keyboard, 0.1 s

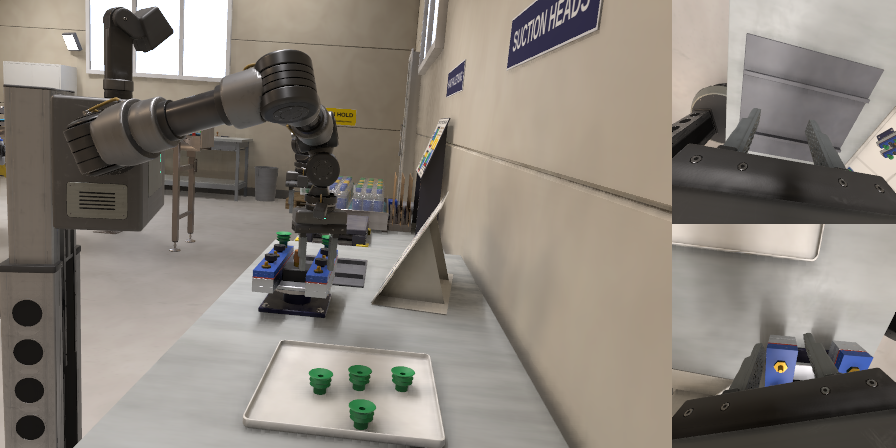R -21 308 1211, 0 100 0, -97 0 -24, 52. L -86 284 1796, 0 100 0, 100 0 -9, 61. Base. Camera 450, 1 18 98, 100 -7 0

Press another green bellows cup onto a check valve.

R> d9 f7 s26
